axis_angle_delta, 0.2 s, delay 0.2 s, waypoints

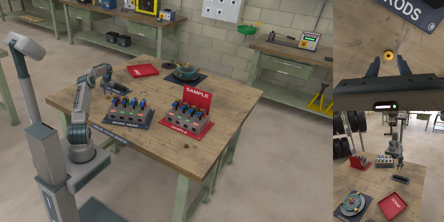R 660 351 1012, -1 -1 -100, 51 -86 0, 43. Base. Camera -642 -957 2050, 73 41 -55, 53 -85 6

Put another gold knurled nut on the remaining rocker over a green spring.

position: -0.1 -0.1 -2.9
